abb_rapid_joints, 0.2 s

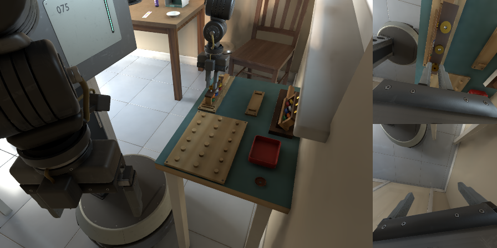R joints 132 46 -126 110 -77 24 -150, 480 -370 272, 0 0 -100, 88 47 0, 110. L joints 101 49 -119 133 -63 -8 84, 382 280 82, 1 -11 -99, 100 7 0, 18. Torso joints 689. Camera 696 -455 588, -39 64 -66, 88 48 -5
T_ROB_R: MoveAbsJ [131.8,46.4,-126.3,110.4,-76.7,24.4,-149.9], vmax, fine, tool0;
T_ROB_R: g_MoveTo 110.0;
T_ROB_L: MoveAbsJ [100.6,48.7,-119.1,133.0,-63.0,-8.1,83.7], vmax, fine, tool0;
T_ROB_L: g_MoveTo 17.6;
Set_torso [688.9];

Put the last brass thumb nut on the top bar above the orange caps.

T_ROB_L: MoveAbsJ [99.9,48.6,-119.2,132.6,-62.8,-8.7,83.3], vmax, fine, tool0;
T_ROB_L: g_MoveTo 0.1;
